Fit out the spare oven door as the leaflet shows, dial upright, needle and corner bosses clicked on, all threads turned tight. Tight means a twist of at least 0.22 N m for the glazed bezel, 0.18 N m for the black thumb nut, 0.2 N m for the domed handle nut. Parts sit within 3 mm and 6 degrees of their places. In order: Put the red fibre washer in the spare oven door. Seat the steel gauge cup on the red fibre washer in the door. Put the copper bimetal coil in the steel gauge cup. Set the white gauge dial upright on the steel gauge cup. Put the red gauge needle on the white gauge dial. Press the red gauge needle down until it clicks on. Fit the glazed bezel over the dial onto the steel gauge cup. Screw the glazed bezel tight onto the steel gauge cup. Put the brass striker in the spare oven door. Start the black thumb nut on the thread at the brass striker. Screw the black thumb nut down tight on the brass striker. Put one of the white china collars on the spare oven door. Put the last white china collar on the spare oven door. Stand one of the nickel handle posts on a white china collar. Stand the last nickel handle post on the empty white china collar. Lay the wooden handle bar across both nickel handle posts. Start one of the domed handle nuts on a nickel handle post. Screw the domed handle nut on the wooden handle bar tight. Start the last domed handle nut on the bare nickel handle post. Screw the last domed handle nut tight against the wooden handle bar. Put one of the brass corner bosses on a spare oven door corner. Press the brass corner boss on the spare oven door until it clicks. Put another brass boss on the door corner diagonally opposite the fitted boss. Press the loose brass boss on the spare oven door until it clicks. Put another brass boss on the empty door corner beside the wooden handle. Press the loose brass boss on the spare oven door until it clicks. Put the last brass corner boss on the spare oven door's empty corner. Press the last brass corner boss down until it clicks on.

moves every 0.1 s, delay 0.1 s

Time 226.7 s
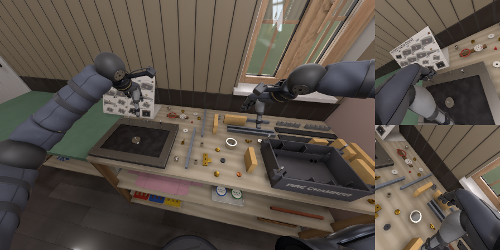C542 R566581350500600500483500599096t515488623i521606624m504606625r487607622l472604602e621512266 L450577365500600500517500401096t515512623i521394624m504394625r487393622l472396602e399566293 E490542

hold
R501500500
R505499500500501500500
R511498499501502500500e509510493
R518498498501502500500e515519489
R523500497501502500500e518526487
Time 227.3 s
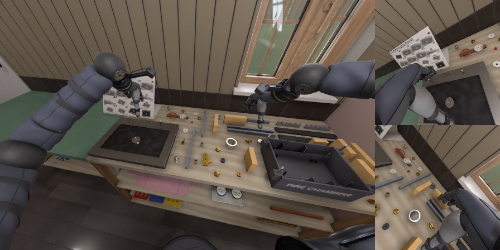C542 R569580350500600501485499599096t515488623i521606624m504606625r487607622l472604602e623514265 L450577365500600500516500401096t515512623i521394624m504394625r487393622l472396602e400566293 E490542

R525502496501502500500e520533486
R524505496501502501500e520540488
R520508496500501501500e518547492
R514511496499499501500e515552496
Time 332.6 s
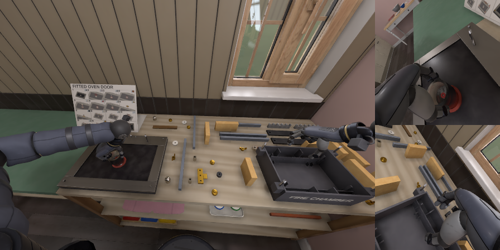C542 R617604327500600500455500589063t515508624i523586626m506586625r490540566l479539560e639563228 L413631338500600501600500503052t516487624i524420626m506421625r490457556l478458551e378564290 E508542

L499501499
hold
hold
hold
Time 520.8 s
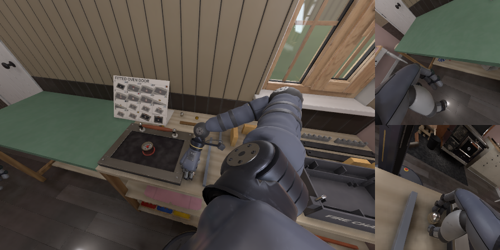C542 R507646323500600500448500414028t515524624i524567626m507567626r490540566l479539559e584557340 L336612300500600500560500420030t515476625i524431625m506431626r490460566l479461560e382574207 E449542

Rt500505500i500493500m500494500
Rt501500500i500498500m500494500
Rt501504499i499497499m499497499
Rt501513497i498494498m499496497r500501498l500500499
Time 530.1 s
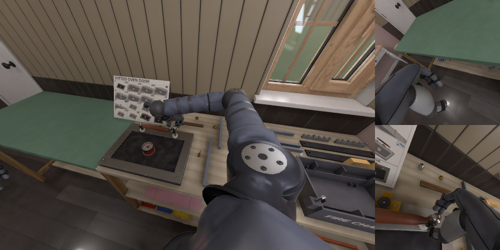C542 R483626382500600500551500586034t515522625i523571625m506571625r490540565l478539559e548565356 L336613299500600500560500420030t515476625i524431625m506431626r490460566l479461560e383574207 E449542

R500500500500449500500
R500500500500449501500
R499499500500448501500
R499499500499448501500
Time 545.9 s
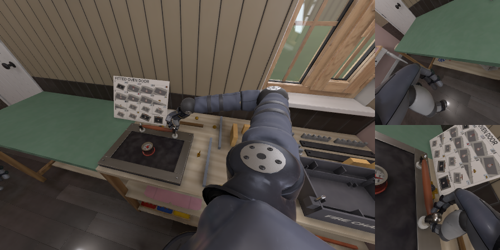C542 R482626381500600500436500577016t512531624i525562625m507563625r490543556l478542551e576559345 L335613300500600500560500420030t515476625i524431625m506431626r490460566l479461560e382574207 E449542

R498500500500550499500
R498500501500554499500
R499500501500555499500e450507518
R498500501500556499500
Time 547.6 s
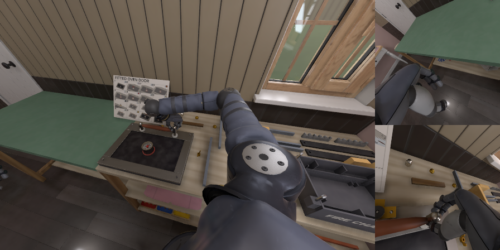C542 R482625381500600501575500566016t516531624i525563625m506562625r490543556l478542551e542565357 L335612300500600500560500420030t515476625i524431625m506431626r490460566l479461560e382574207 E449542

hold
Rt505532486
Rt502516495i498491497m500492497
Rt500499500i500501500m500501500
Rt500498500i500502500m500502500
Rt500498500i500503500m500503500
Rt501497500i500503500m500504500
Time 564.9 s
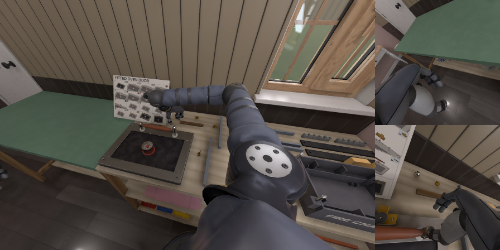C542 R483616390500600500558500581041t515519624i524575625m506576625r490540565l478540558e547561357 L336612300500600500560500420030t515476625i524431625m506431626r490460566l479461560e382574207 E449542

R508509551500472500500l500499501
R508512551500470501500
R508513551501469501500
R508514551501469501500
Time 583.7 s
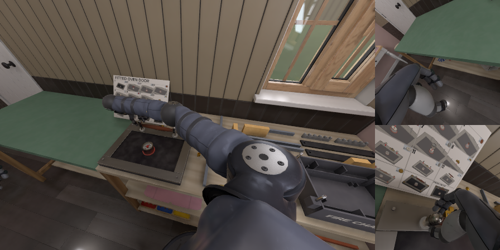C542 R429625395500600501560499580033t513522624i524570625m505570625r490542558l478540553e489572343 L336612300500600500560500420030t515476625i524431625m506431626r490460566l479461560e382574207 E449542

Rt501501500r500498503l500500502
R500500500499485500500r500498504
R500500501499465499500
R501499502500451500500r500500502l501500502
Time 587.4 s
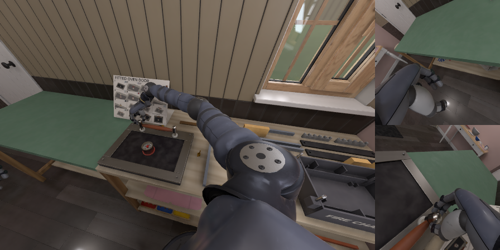C542 R429625395500600500401500486017t514530624i523563625m506561625r490540562l479540556e515573354 L336612300500600500560500420030t515476625i524431625m506431626r490460566l479461560e382574207 E449542

R500500499501538501500m500490496l500500498
R499500499500538501500t503527490i498486495m500489495r500501497l500501498e515498502
R499500499499539500500t504531487i498484494m500487493l500501498e504508499
R499500500499543500500t505535484i498483493m499485492e494517496
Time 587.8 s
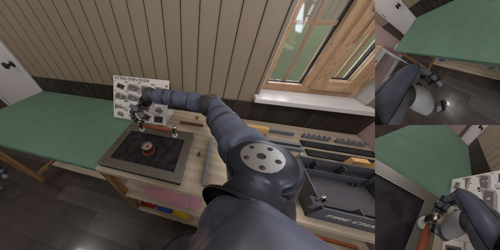C542 R429625395500600501408500540017t514530624i523563625m506561625r490540559l479540553e525571356 L335612300500600500560500420030t515476625i524431625m506431626r490460566l479461560e382574207 E449542

R498500500500547500500r499501498l500501499
R498500500500550500500
R498500501500553500500t507535485r499501499
R498500501500555500500
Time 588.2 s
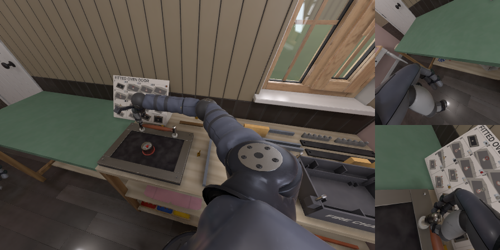C542 R429625395500600500452500588015t512530624i524562625m504560624r490542556l478542551e520576354 L335611300500600500560500420030t515476625i524431625m506431626r490460566l479461560e382574207 E449542

R498500501501555499500
R498500501500552499500t509535484r500501499e445494480
R498500502500549499500
R499500501500536499500
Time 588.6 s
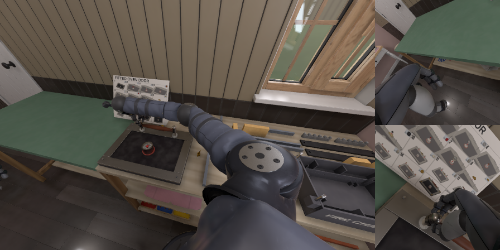C542 R429625395499600500528500596015t511530624i524561624m504560624r490542556l478542551e500577349 L335611300500600500560500420030t515476625i524431625m506431626r490460566l479461560e382574208 E449542

R499500501500518500500t511536484r500501500
R499500501500505500500
hold
R500501501
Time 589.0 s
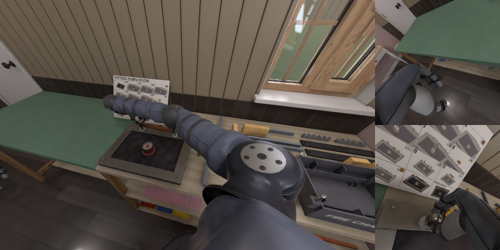C542 R429625395500600501557500582015t511530624i524561624m504561624r490543556l478542551e489575343 L335612300500600500560500420030t515476625i524431625m506431626r490460566l479461560e382574208 E449542

hold
Rt511535484i496483494m501485493
hold
hold
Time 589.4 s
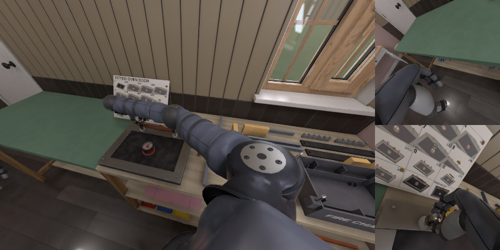C542 R429625395500600501557499582016t512530624i524562625m504561624r490543556l478542551e490575343 L335612300500600500560500420030t515476625i524431625m506431626r490460566l479461560e382574208 E449542

Rt506521493i499490496m501492496
Rt499502500i501498500m500499500
Rt499499500i501501500m500501500
R499501501t499498500i500502500m499503500
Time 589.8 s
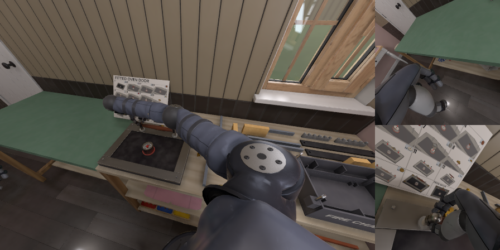C542 R429625395500600501557499582017t513530624i523563625m505561624r490543556l478542551e490575343 L335611300500600500560500420030t515476625i524431625m506431626r490460566l479461560e382574208 E449542

Rt500498499i500504499m499504499
Rt501494500i500507500m500507500r500499502l500499501
Rt503493500m501508501r500498503l501498503
Rt503496500m502505501r500497504l500499503
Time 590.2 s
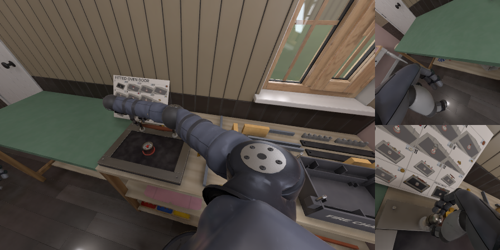C542 R429625395500600501557499582026t512525624i524567625m504566624r490543556l478542551e489575343 L336612300500600500560500420030t515476625i524431625m506431626r490460566l479461560e382574207 E449542

Rt502500500i500502500r500499506l501499505
hold
R500500500500490500500t501501500r500500504l500500503
R499499501500469500500l500500502
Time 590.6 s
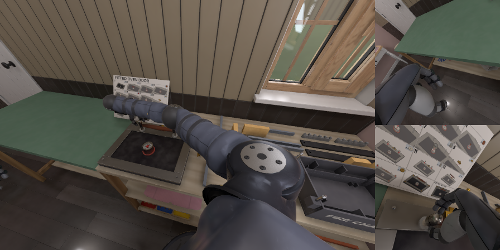C542 R429625395500600501557500582034t514522624i524571625m506571625r490541563l479540557e489575343 L336612300500600500560500420030t515476625i524431625m506431626r490460566l479461560e382574207 E449542

R501499501500453500500r500500502
R502500500499446500500e556502523
R501500499499445500500r500500501l500500501
R500500499499445500500
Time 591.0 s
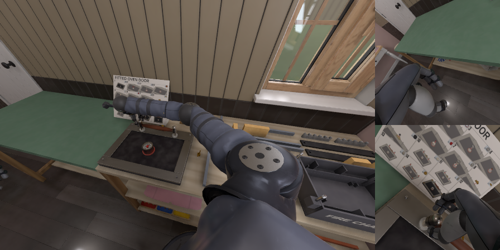C542 R428625395500600500501500600034t515522624i524571625m506571625r490541565l478540559e507577351 L335612300500600500560500420030t515476625i524431625m506431626r490460566l479461560e382574207 E449542

R500500499500447500500l501499501
R501500500500451501500e528492507
R501499500499455501500
R501498501499458501500
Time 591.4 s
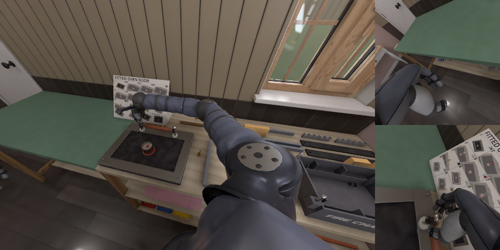C542 R429625395501600501431500573034t515522624i524571625m506571625r490540566l479539560e523575355 L336612300500600500560500420030t515476625i524431625m506431626r490460566l479461560e382574207 E449542

R500499501499460501500
R500500501500461501500
R500500500500461500500
R500500500500460500500
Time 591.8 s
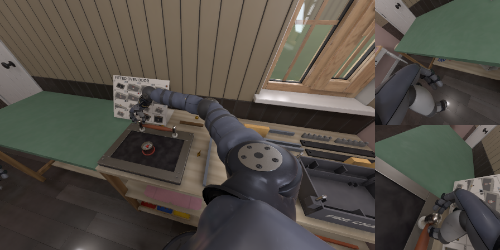C542 R429625395500600500402500521034t515522624i524571625m506571625r490540566l479539560e523575355 L336612300500600500560500420030t515476625i524431625m506431626r490460566l479461560e382574207 E449542

R499499500500467501500
R500500499500482501500
hold
hold
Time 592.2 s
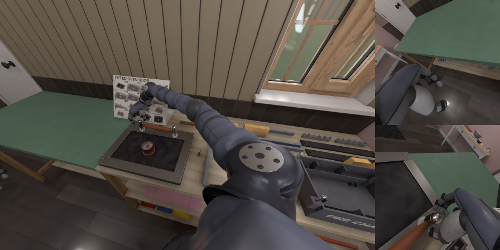C542 R429625395500600500402500478034t515522624i524571625m506571625r490540566l479539560e512575352 L336612299500600500560500420030t515476625i524431625m506431626r490460566l479461560e382574207 E449542

hold
hold
Rt500503500i500498500m501497500
Rt500504500i500496500m501495500
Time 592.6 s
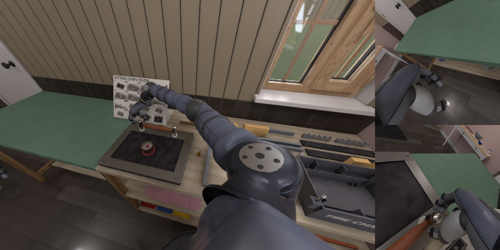C542 R429625395500600500403500477034t515522624i524571625m506571625r490540566l479539560e511575352 L335612299500600500560500420030t515476625i524431625m506431626r490460566l479461560e382574207 E449542

Rt500504500
R500500500t500504500i500496500m500495500
Rt500503500i500496500m500495500
Rt500503500i500496500m500495500
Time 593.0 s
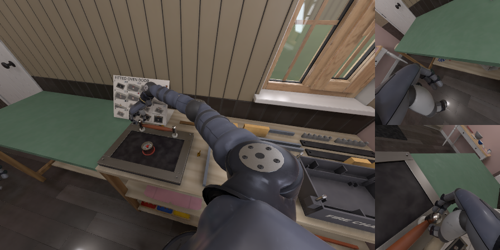C542 R429625395500600500403500477024t515527624i524567625m507566625r490540566l479539560e511575352 L335612300500600500560500420030t515476625i524431625m506431626r490460566l479461560e382574207 E449542

Rt500499500i500496500m500498500
Ri500496500m499500500
Rt501512497i499496498m499494497r500500499l500500499
Rt502525492i498490496m499488494r500500497l500500497
R501500500500502500500t502526491i498489496m500488495l501500497
R500499500500515499500i498488496r500500497
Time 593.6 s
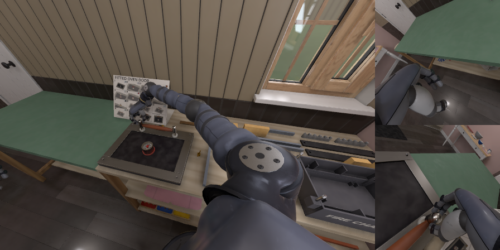C542 R429625395500600500403500477018t515529624i523563625m506561625r490540565l479539559e511575352 L336612300500600500560500420030t515476625i524431625m506431626r490460566l479461560e382574207 E449542

R500499500501531499500t503523492r500500497l501501497e533498508
R500499500501539500500m499488495
R500499500500540501500t503525491i498488496r500500497l500500498
R499500499500539501500t504528488i498486495m499486493r500500497l500500498e514506500
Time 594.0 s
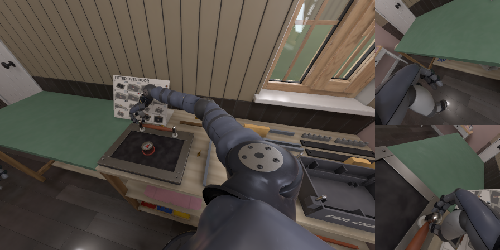C542 R429625395501600501401501514017t515530624i523563625m506561625r490540561l479540555e522574355 L335612300500600500560500420030t515476625i524431625m506431626r490460566l479461560e382574207 E449542

R499500499500541501500t504532487i498484495m499485493l500500498e503517496
R499500500500546501500t505533485i498484494m499484492r500501498l500501498e492519494
R499500500500550500500r500501498
R498500500500552500500m500485493l500501499
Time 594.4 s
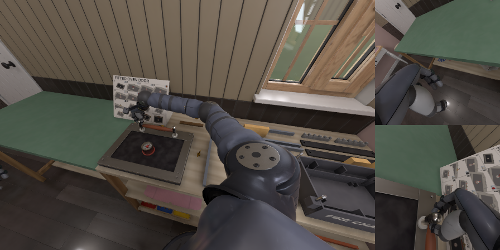C542 R429625395500600501427500568016t514530624i524562625m505560625r490540558l479540553e524579354 L335612300500600500560500420030t515476625i524431625m506431626r490460566l479461560e382574207 E449542

R498500500500554500500
R498500501500555500500t505534485r499501499l500501499
R498500501500554499500e446495483
R498500501500551499500
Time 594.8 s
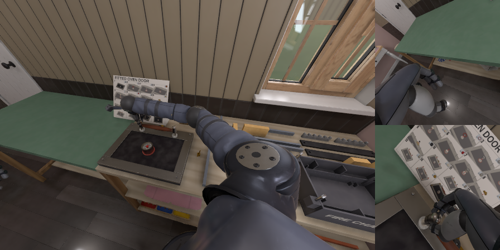C542 R429625395499600501496499600016t513529624i524561624m506560625r490541557l478541551e509582350 L335612300500600500560500420030t515476625i524431625m506431626r490460566l479461560e382574207 E449542

R498500501500546500500r500502499
R498500501500529500500
Rt510534485
hold
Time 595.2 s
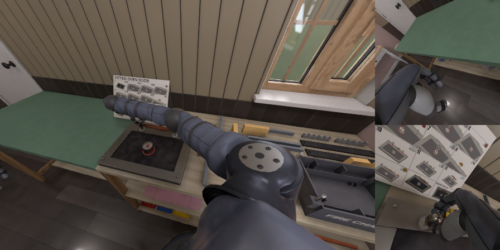C542 R429625396500600501554499584016t510530623i524561624m506561625r490543556l478541551e490578343 L336611300500600500560500420030t515476625i524431625m506431626r490460566l479461560e382574208 E449542

hold
R500501501
Rt511534485m499484492
hold
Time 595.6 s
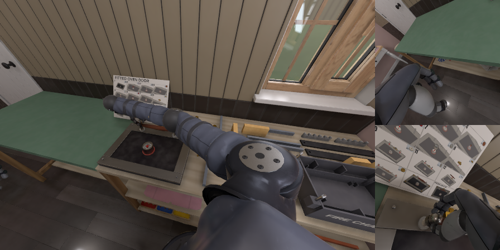C542 R429625395500600501555499583016t511530623i524561624m506561625r490543556l478541551e490578342 L335611300500600500560500420030t515476625i524431625m506431626r490460566l479461560e382574208 E449542

hold
Rt506522493i498491497m501491496
Rt500504499i500498500m501499500
Rt499499500i500501500m501502500
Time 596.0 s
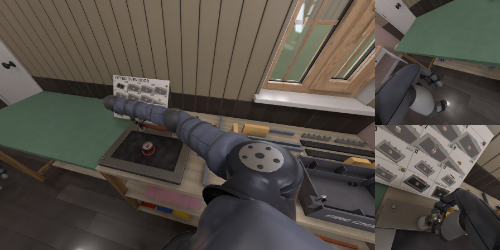C542 R429625395500600501555499583016t513529624i524562625m504560625r490543556l478541551e490579342 L335611300500600500560500420030t515476625i524431625m506431626r490460566l479461560e382574208 E449542

R499501501t499498500i500502500m500503500
Rt500498500i500504500m500504500
Rt501496499i500507500m500507500r500499501l500499501
Rt503495500m500508500r500499502l501498503
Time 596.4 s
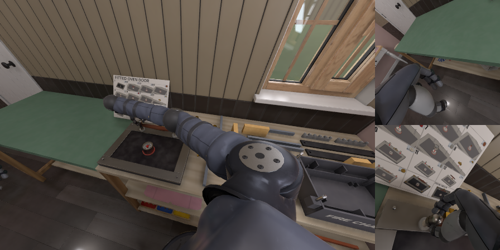C542 R429625396500600501556499583022t512526624i524563625m505563625r490543556l478541551e490578342 L336612300500600500560500420030t515476625i524431625m506431626r490460566l479461560e382574207 E449542

Rt503497500i500504500m501506500r500498506l501498505
Ri500502501r500499504
Rt501501500r500497504
R500500500500492500500i500501500r500499505l500500502
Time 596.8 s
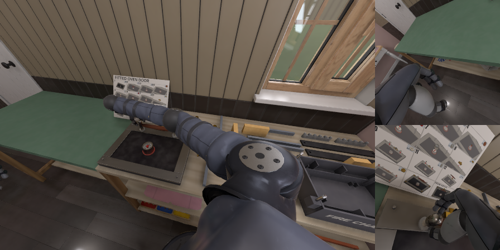C542 R429625396500600501556499583034t514521624i524570625m506571625r490541560l479539555e490578342 L336612300500600500560500420030t515476625i524431625m506431626r490460566l479461560e382574207 E449542

R499499500499472500500
R500499500499454500500l500500502
R501500500500447500500l500500502
R502500500500446500500r500500501e552499519
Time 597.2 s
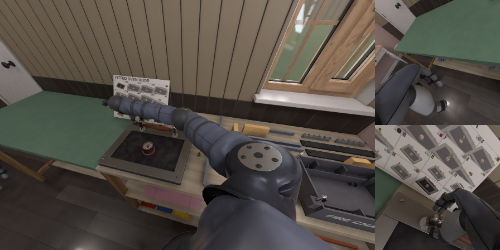C542 R429625396500600500522500598034t515522624i524571625m506571625r490540565l478539557e501581347 L336612300500600500560500420030t515476625i524431625m506431626r490460566l479461560e382574207 E449542

R501499499499446500500
R500499499499447500500l501500501
R500500499499450501500
R501500501499454501500e518492505
